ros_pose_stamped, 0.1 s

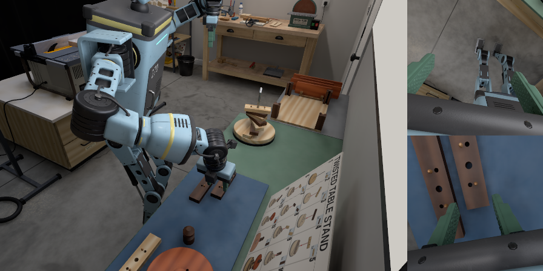R 408 -446 66, 9 25 -96, 94 -35 0, 48. L 305 238 351, 1 0 -100, 0 -100 0, 110. Base. Camera 422 -1058 687, -9 82 -57, 99 13 3
right_pose: {position: {x: 0.4077, y: -0.4459, z: 0.0665}, orientation: {x: -0.815, y: -0.564, z: -0.108, w: 0.076}}
right_gripper: {position: 0.0478}
left_pose: {position: {x: 0.3048, y: 0.2377, z: 0.3512}, orientation: {x: -1.000, y: 0.000, z: -0.004, w: 0.001}}
left_gripper: {position: 0.1100}
base: {forward: 0.0000, left: 0.0000, turn_left: 0.000}

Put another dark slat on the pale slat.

right_pose: {position: {x: 0.4089, y: -0.4460, z: 0.0420}, orientation: {x: -0.815, y: -0.564, z: -0.109, w: 0.076}}
left_pose: {position: {x: 0.3049, y: 0.2373, z: 0.3512}, orientation: {x: -1.000, y: 0.000, z: -0.004, w: 0.001}}
base: {forward: -0.0001, left: -0.0001, turn_left: 0.000}
